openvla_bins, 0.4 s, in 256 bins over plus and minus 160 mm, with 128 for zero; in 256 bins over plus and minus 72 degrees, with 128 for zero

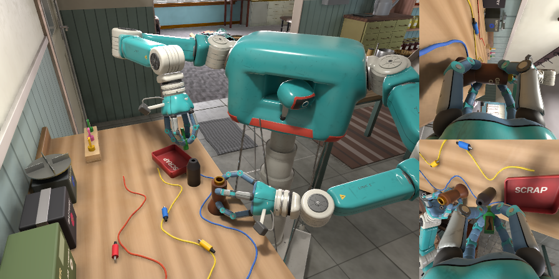R -68 3 746, 18 95 24, 26 -28 92, 14, tips 0 -13 122, 13 0 122, 0 14 122, -14 0 122. L 32 129 672, -95 -11 30, -27 -24 -93, 44, tips 0 29 122, 28 0 123, 0 -28 123, -32 0 122. Base. Camera 521, 1 -85 -53

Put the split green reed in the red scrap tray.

104 141 175 118 124 119 0 128 127 129 129 128 130 127 130 130 127 128 130 128 128 128 128 128 128 58 128 128 128 128 128 128 128 128 128 128 128 128 128 128 128
